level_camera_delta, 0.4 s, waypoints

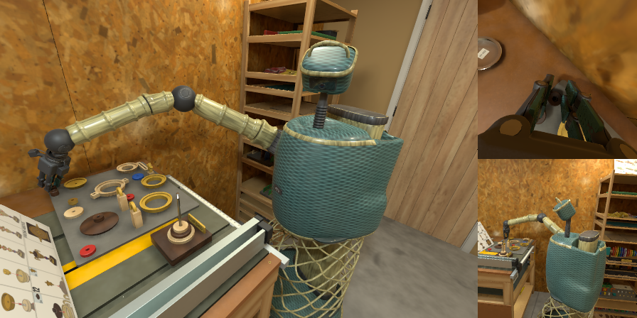R -743 476 747, -53 84 12, 23 0 97, 25. Base. Camera 1401, 2 41 91, 100 -4 0

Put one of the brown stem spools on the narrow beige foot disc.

R510460496501500500475 B500500500
